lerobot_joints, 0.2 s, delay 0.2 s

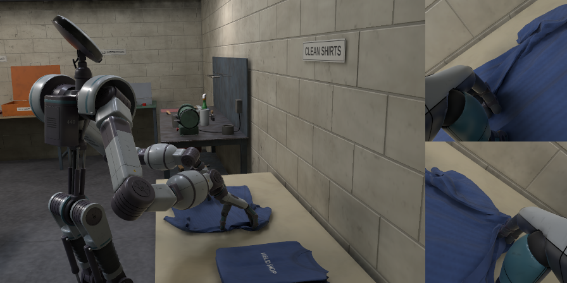R joints -36 43 24 122 15 -63 60, 330 -595 22, 1 -1 -100, 71 -71 1, 117, tips 23 -8 153, 29 130 153, 5 130 155. L joints 52 6 -76 87 25 -61 33, 564 -287 21, 0 0 -100, -71 70 0, 32, tips 22 -32 153, 29 -84 154, 6 -86 154. Torso joints 567. Base. Camera -1045 -1544 774, 77 60 -22, 61 -79 -3
{"right_j1.pos": -36.4, "right_j2.pos": 42.9, "right_j3.pos": 23.5, "right_j4.pos": 121.6, "right_j5.pos": 14.7, "right_j6.pos": -62.9, "right_j7.pos": 60.5, "right_grip.pos": 99, "right_thumb_x.pos": 23.5, "right_thumb_y.pos": -7.6, "right_thumb_z.pos": 152.7, "right_index_x.pos": 29.3, "right_index_y.pos": 130.0, "right_index_z.pos": 153.1, "right_middle_x.pos": 5.5, "right_middle_y.pos": 130.4, "right_middle_z.pos": 155.0, "left_j1.pos": 51.8, "left_j2.pos": 5.9, "left_j3.pos": -76.0, "left_j4.pos": 86.8, "left_j5.pos": 24.9, "left_j6.pos": -61.4, "left_j7.pos": 33.5, "left_grip.pos": 27, "left_thumb_x.pos": 21.8, "left_thumb_y.pos": -32.4, "left_thumb_z.pos": 152.7, "left_index_x.pos": 29.5, "left_index_y.pos": -83.8, "left_index_z.pos": 153.9, "left_middle_x.pos": 5.9, "left_middle_y.pos": -85.9, "left_middle_z.pos": 154.1, "t1.pos": 566.5, "forward.pos": 0.0, "left.pos": 0.0, "turn_left.pos": 0.0}

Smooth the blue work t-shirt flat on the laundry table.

{"right_j1.pos": -40.1, "right_j2.pos": 42.2, "right_j3.pos": 27.2, "right_j4.pos": 120.8, "right_j5.pos": 16.5, "right_j6.pos": -59.6, "right_j7.pos": 58.7, "right_grip.pos": 100, "right_thumb_x.pos": 21.4, "right_thumb_y.pos": -9.8, "right_thumb_z.pos": 152.2, "right_index_x.pos": 29.3, "right_index_y.pos": 129.8, "right_index_z.pos": 153.1, "right_middle_x.pos": 5.5, "right_middle_y.pos": 130.3, "right_middle_z.pos": 154.0, "left_j1.pos": 51.8, "left_j2.pos": 5.9, "left_j3.pos": -76.1, "left_j4.pos": 86.7, "left_j5.pos": 24.8, "left_j6.pos": -61.3, "left_j7.pos": 33.5, "left_grip.pos": 27, "left_thumb_x.pos": 21.8, "left_thumb_y.pos": -32.1, "left_thumb_z.pos": 153.3, "left_index_x.pos": 29.4, "left_index_y.pos": -83.0, "left_index_z.pos": 153.5, "left_middle_x.pos": 5.9, "left_middle_y.pos": -86.2, "left_middle_z.pos": 154.3, "t1.pos": 566.3, "forward.pos": -0.2, "left.pos": 0.0, "turn_left.pos": 0.0}
